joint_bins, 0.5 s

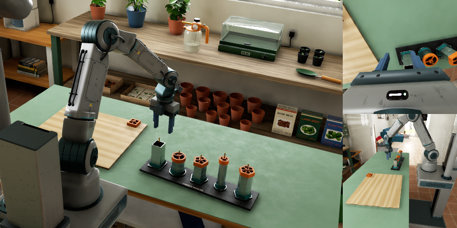R joints -14 27 -33 111 19 48 -20, 509 -103 144, 0 0 -100, -16 -99 0, 59. Torso joints 523. Base. Camera -868 -679 1047, 81 32 -49, 40 -91 6

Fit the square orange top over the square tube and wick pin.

104 160 139 85 140 140 152 136 128 128 128 128
